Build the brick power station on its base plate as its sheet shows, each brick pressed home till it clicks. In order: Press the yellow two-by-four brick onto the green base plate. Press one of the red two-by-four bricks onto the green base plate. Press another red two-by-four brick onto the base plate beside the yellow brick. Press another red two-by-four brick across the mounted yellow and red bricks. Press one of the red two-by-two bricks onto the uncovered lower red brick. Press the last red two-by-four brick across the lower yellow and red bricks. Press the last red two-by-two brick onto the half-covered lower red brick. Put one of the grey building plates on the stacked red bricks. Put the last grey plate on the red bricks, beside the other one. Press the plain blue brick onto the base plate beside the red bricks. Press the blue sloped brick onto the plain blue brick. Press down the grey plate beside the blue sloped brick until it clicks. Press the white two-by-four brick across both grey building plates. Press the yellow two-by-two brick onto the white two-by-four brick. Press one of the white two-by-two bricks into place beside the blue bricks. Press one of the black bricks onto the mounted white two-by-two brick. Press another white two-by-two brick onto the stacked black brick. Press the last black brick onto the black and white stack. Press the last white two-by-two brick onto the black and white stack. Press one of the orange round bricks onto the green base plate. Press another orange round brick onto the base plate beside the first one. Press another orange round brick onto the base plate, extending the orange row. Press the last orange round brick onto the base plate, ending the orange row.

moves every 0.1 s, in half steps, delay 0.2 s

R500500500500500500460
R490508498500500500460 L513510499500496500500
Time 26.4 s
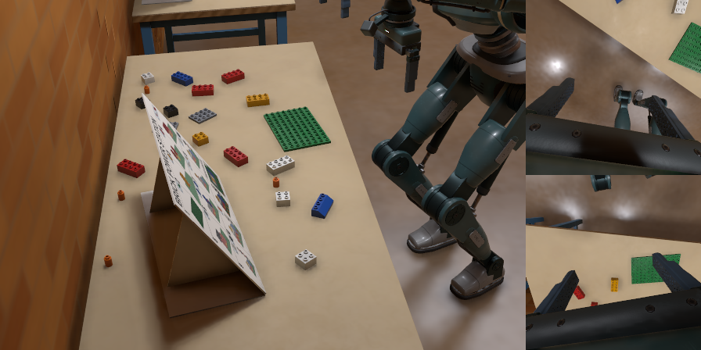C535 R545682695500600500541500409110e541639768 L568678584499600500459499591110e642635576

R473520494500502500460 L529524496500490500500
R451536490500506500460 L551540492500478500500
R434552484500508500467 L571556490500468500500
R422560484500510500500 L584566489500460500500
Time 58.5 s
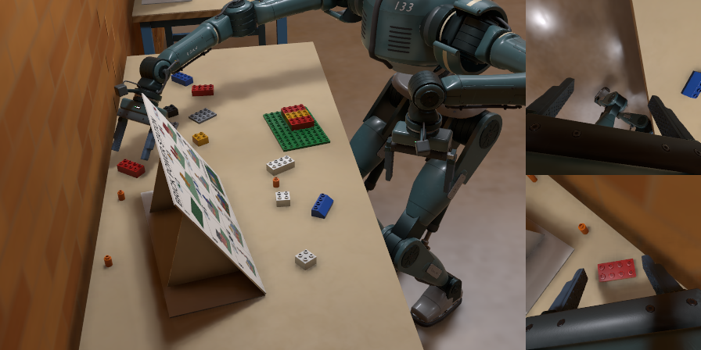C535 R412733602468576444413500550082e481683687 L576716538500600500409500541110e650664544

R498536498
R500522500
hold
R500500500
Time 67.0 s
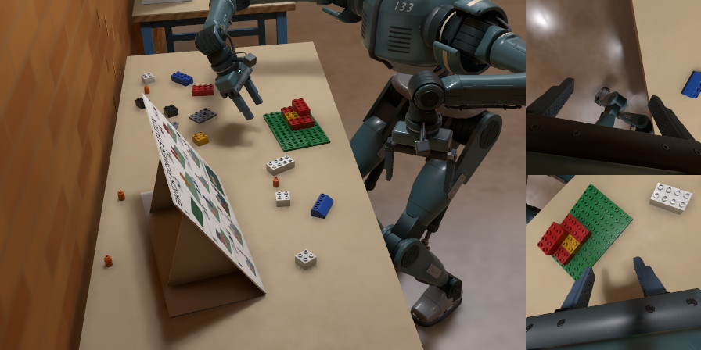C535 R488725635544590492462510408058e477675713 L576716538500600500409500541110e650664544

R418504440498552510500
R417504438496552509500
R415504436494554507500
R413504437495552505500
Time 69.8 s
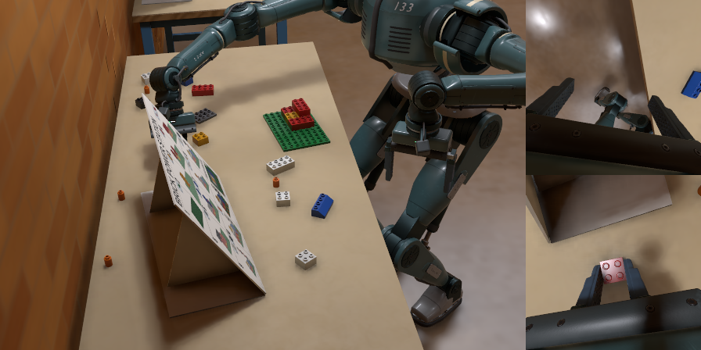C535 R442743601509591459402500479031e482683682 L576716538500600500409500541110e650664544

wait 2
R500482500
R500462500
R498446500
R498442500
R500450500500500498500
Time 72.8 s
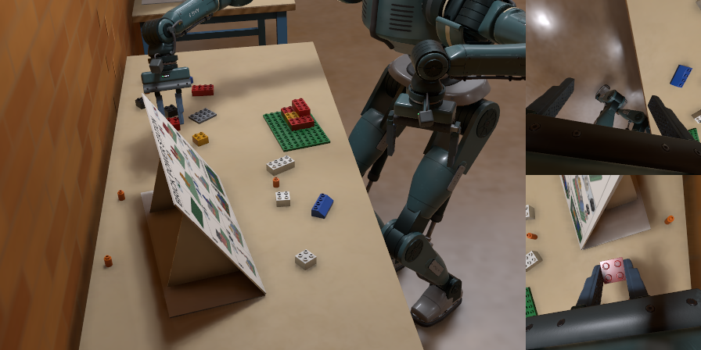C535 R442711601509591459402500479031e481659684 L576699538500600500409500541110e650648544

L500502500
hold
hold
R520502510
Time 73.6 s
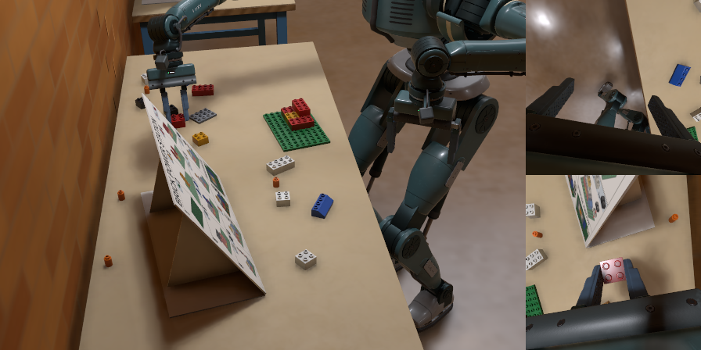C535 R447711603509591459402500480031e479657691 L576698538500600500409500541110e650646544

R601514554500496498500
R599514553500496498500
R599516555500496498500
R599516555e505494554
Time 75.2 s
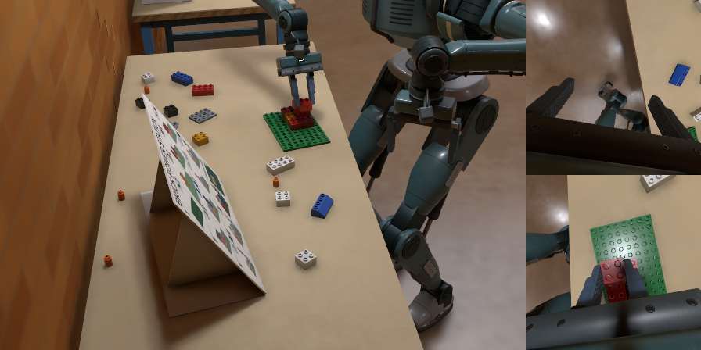C535 R523728645511591459404499472031e481662731 L576698538500600500409500541110e650646544

R498508500
hold
hold
hold
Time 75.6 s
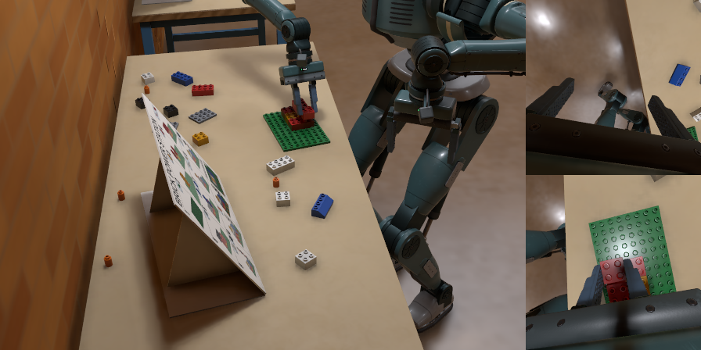C535 R524734646511591459404499472031e481666730 L576698538500600500409500541110e650646544

hold
hold
R500498500
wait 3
R497504504
R497506505
R499508506
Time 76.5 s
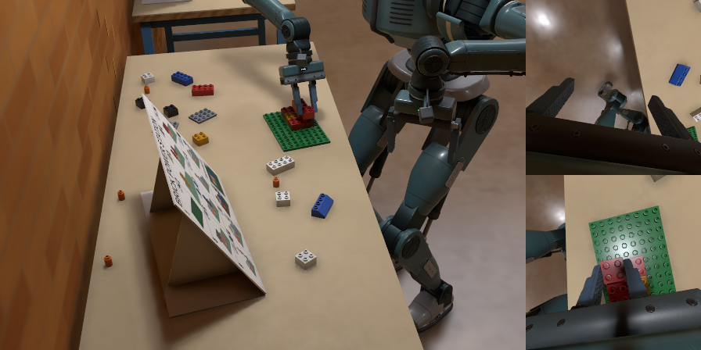C535 R524733646511591459404499472031e481666731 L576698538500600500409500541110e650646544

R499508504
R500508502
R500508500
R500516498
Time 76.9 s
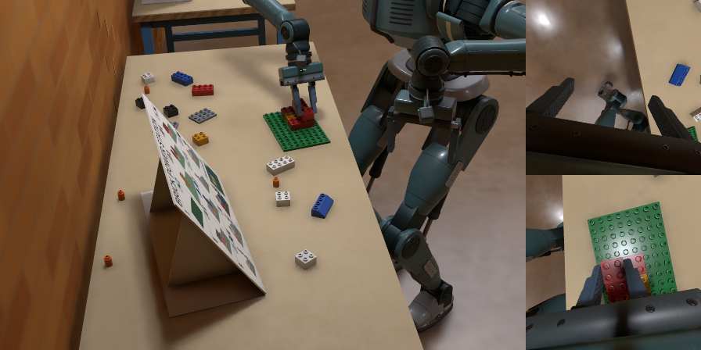C535 R524735647511591459404499472031e482666732 L576698538500600500409500541110e650646544

R501522496
R501520496
R500518498
R500512500
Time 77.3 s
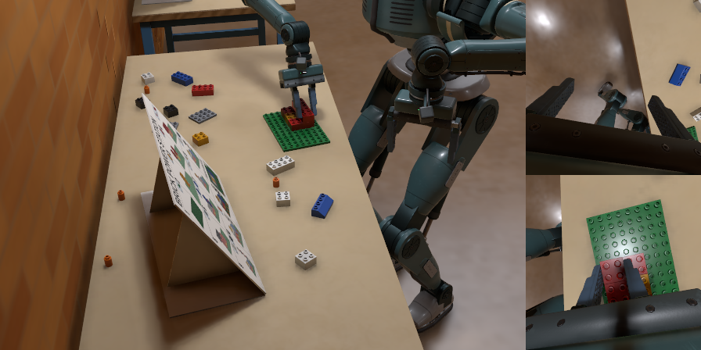C535 R524736647511591459404499472031e482667732 L576698538500600500409500541110e650646544

R498504500
hold
R500502500
hold
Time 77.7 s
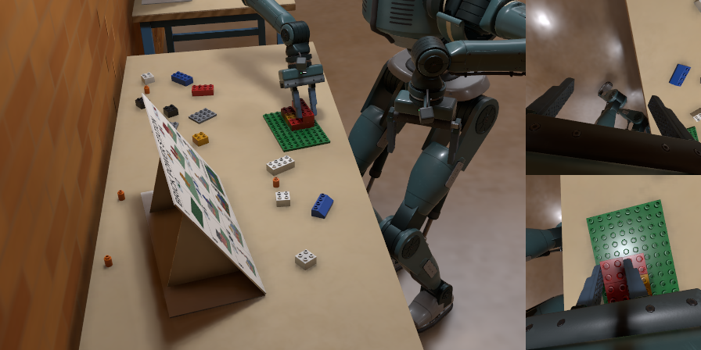C535 R524736647511591459404499472031e482667732 L576698538500600500409500541110e650647544

hold
R500502500500500500510
R500502500500500500509
hold
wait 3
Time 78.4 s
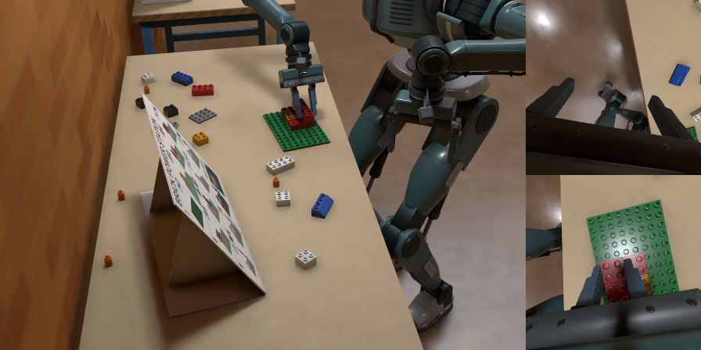C535 R524736646511590459404499472031e482667732 L576698538500600500409500541110e650646544

R500492500
R500470500e496478501
R491452502502500500500
R478452506504502499500
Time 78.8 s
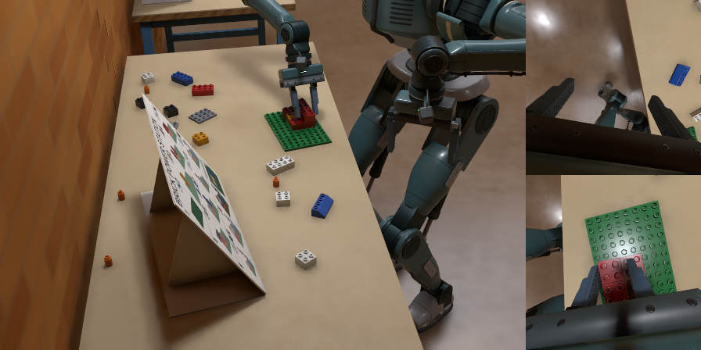C535 R524735646511591459404499472040e482667732 L576698538500600500409500541110e650646544

R455462511506504499540
R427472518508506500540
R407484526512506500540
R396492528514506501500
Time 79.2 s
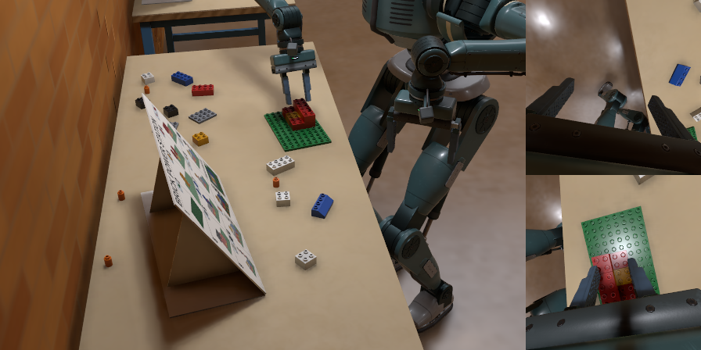C535 R517726648511592462403500474047e482660735 L576698538500600500409500541110e650647544

R392498531514508503500
R394502537514508503500e510486522
R399502546516508503500e509486518
R403502555516510503500e510492519
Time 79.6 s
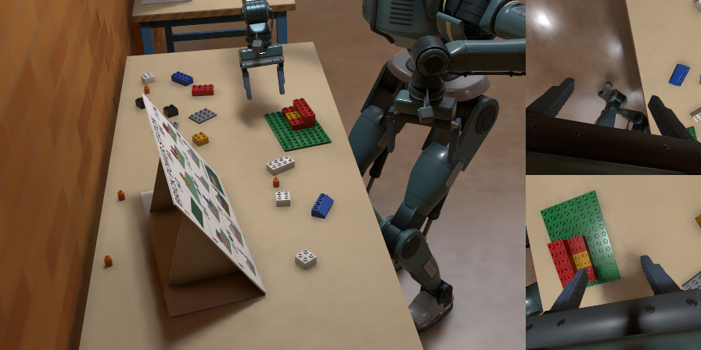C535 R497724654509595470402502479078e485656743 L576698538500600500409500541110e650647544

R409502565516510503500e512496523
R413502574518510504500e514496523
R422504582518510504500e515498526
R428504589516508503500e520500533
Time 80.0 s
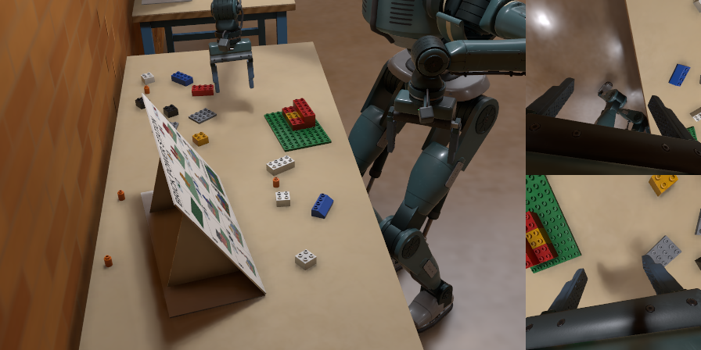C535 R474725668505598482401502486082e488654748 L576698538500600500409500541110e650646544

R436506591514508503500e520502531
R438510591513508505500e519502528
R444516582513508505500e514500519
R452524572512506502500
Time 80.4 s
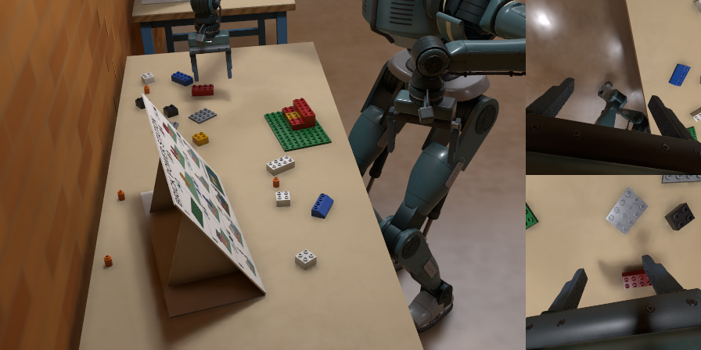C535 R459726687502600492400502493082e492654754 L576698538500600500409500541110e650646544

R468530548508504502500
R485534525504502503500
R494528509
R498514502
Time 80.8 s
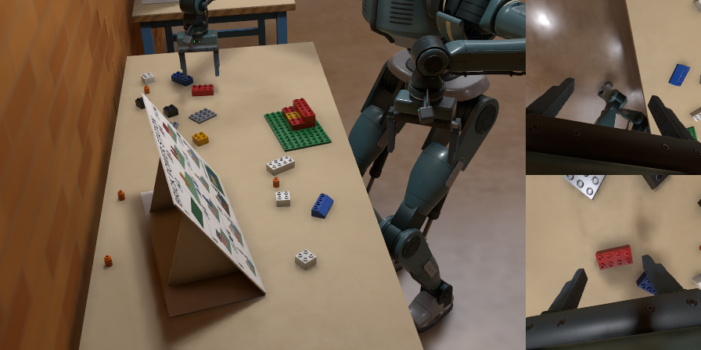C535 R450731700501600499400501497082e494654757 L576698538500600500409500541110e650646544

hold
hold
R504520499
R504538499502500500500
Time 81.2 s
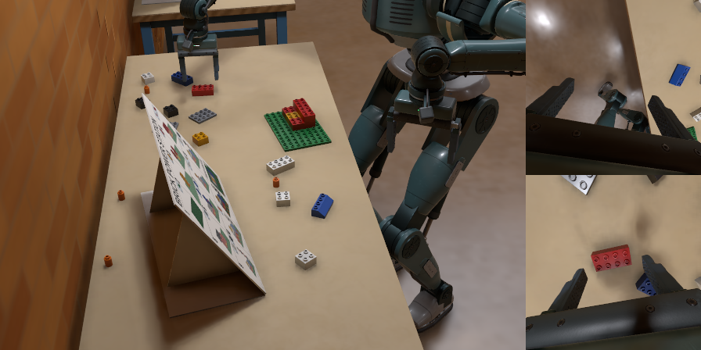C535 R450734701500600499400500497082e494655757 L576698538500600500409500541110e650646544

R504544501
R500534500
R500520500
R500506500
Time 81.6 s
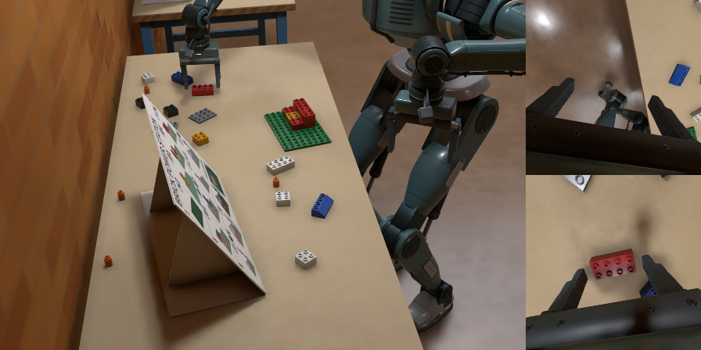C535 R450741701500600500400500497082e493656755 L576698538500600500409500541110e650646544

hold
R500500500500500500472
hold
hold
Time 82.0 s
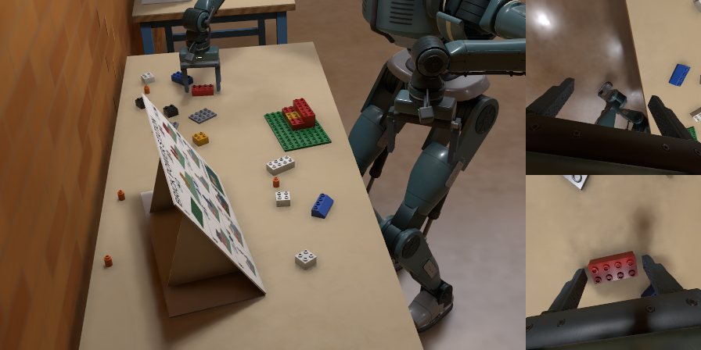C535 R450743701500600500400500497081e492657755 L576698538500600500409500541110e650646544

hold
hold
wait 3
R500478500
R502456498500502500500
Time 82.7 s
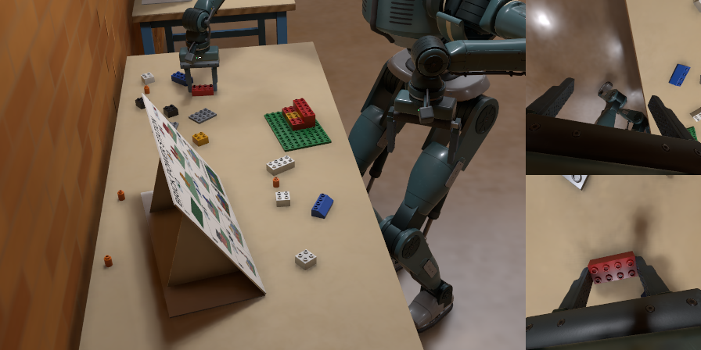C535 R450743701500600500400500497063e492657755 L576698538500600500409500541110e650646544

R507446495500506500500
R515450489500510500500
R535458470500520500500
R557468453500530498500
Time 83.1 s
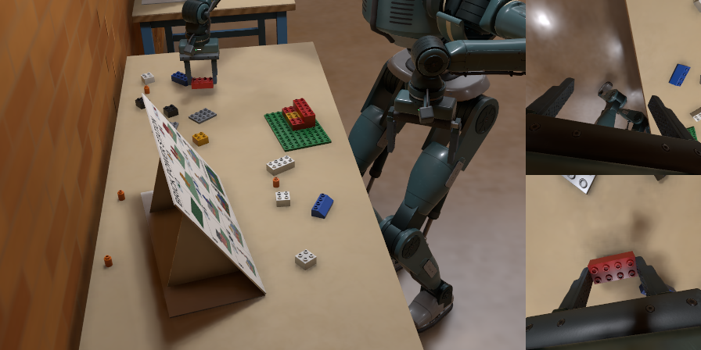C535 R451735701500600500400500499063e494656757 L576698538500600500409500541110e650646544

R571476441500538498500
R579482433498544500500e484492480
R584488431498548500500e477492471
R582492431500550498500e473496464
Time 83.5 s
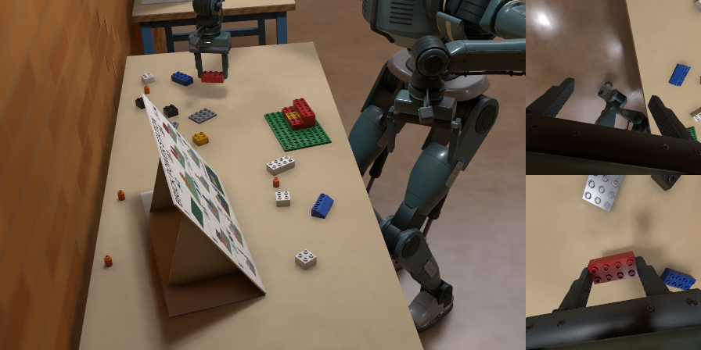C535 R462728692500600500402500520063e493655757 L576698538500600500409500541110e650646544

R584494431500554498500e471500453
R582492431500554500500e468496446
R584492430498554500500e467496434
R584492430498552498500
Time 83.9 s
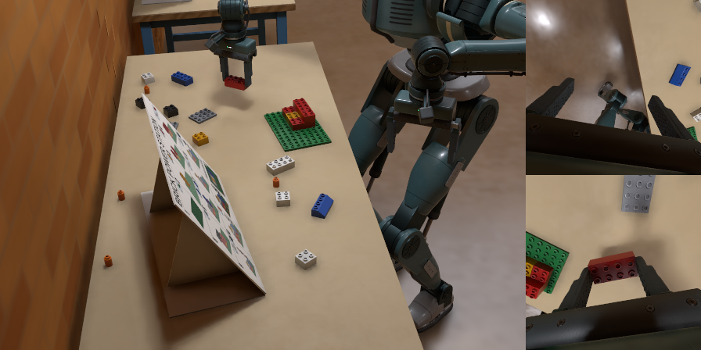C535 R480726677500600500416500554063e488653749 L576698538500600500409500541110e650646544

R584494431500550498500
R583498433500548500500
R577504436498544500500
R564510446498536500500e487508416
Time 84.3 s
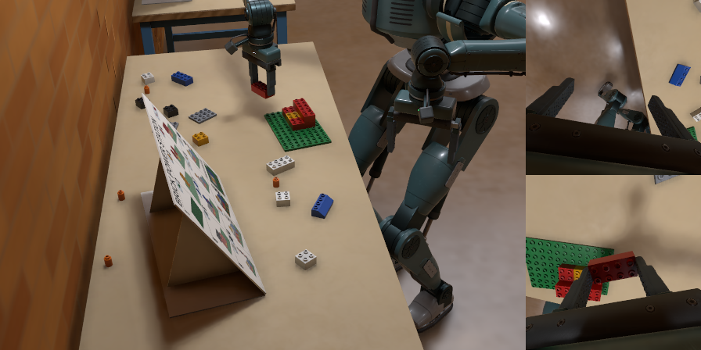C535 R498724662500600500443500582063e481653732 L576698538500600500409500541110e650646544

R549522461500528498500
R532534474500520498500
R515540489500512500500
R503538496
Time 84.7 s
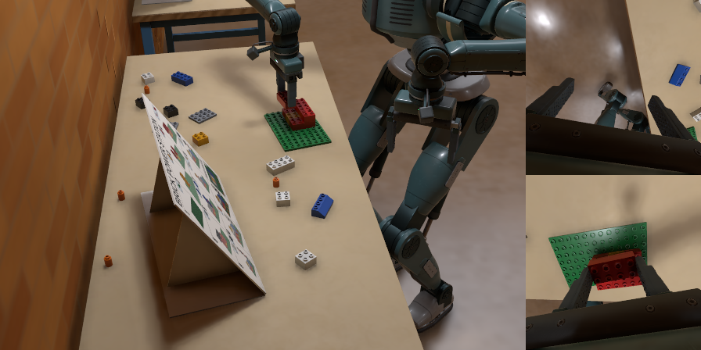C535 R512726650500600500467499594063e477656714 L576698538500600500409500541110e650646544

R500522500
hold
R500500500
hold
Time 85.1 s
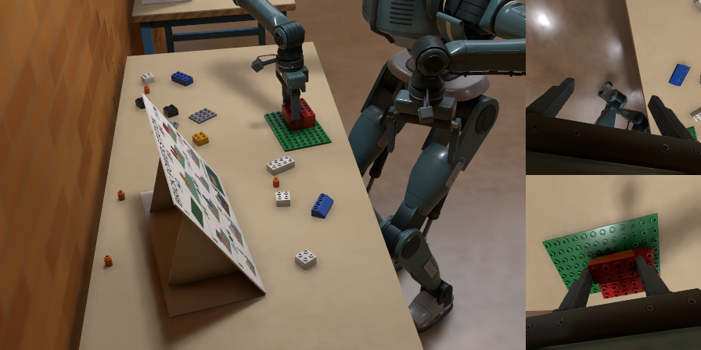C535 R513734648500600501472499596063e477660711 L576698538500600500409500541110e650646544

R502500500
R509504504
R515506507498500500500
R511508504
R504508503
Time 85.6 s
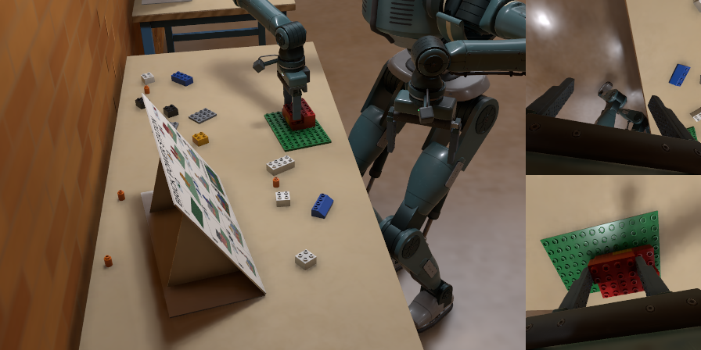C535 R514734649500600500472500596063e477660711 L576698538500600500409500541110e650646544

R500508500
R500508500
R500512500
R500520500
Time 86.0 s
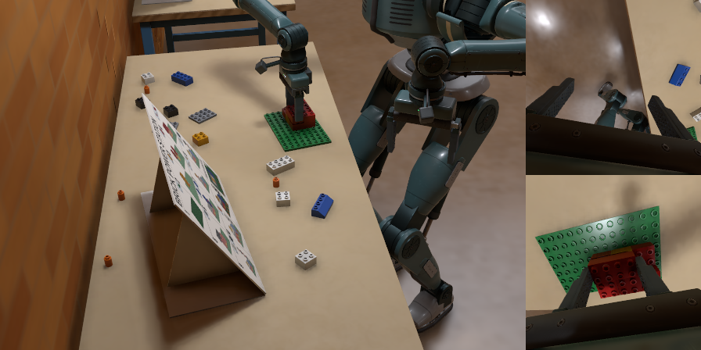C535 R516736649500600500472500596063e477662711 L576698538500600500409500541110e650646544

R500526500
R500528500
R500528500
R500526500
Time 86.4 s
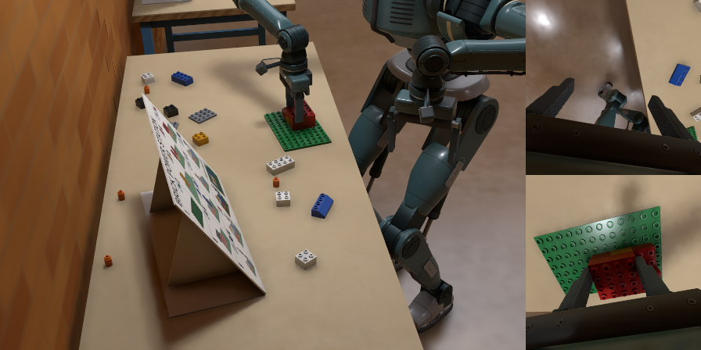C535 R516736649500600500472500596063e478662710 L576698538500600500409500541110e650646544

R500516500
R500506500
R500504500
hold
hold
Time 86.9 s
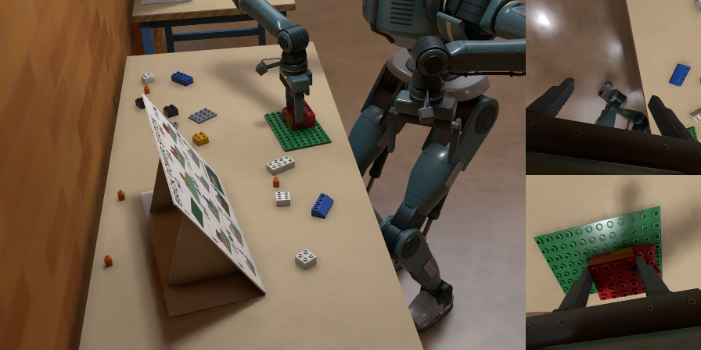C535 R516737649499600500472500596063e478663711 L576698538500600500409500541110e650647544

hold
R500504500500500500510
R500504500500500500508
R500502500
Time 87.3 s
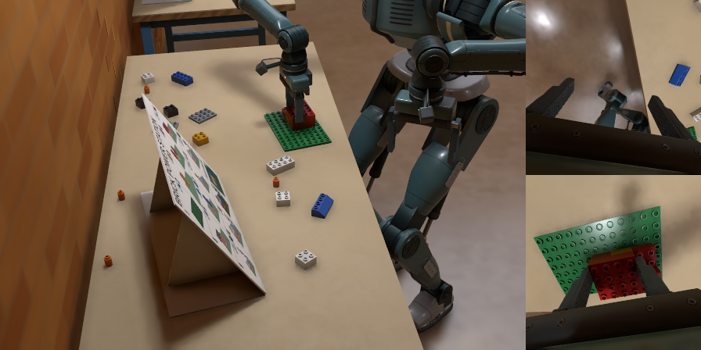C535 R516737649499600500472500596063e478663711 L576698538500600500409500541110e650647544

hold
R500496500
R500480500e498482502
R498460500
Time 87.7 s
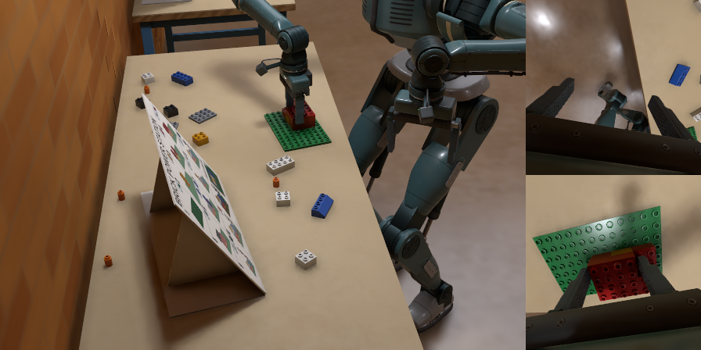C535 R516737649499600500472500596071e478663710 L576698538500600500409500541110e650646544

R489454496
R475458493500500498488
R449466488
R424476482500498500500
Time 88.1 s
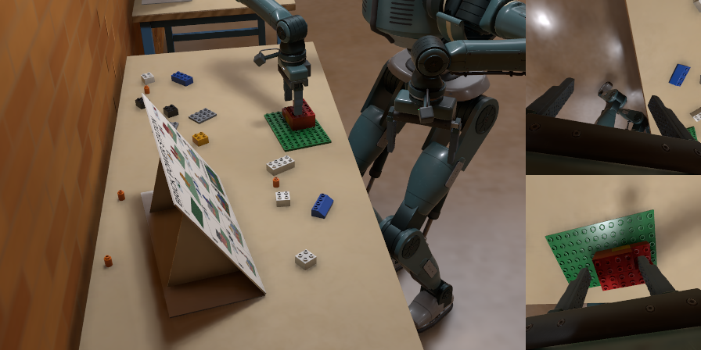C535 R514729649499600500472500596071e477658711 L576698538500600500409500541110e650646544

R409486477
R399492475500498500500
R399496475500496500500e499492496
R399498475e499492487
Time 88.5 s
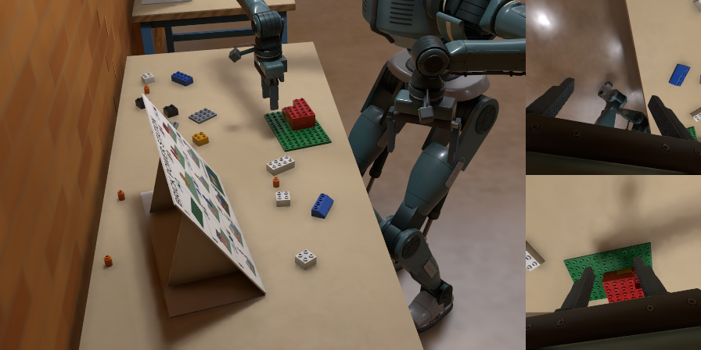C535 R500724645500600500471500596059e477655715 L576698538500600500409500541110e650646544

R397498475500496502500
R397500475
R397500475500498502500
R401500473500496502500
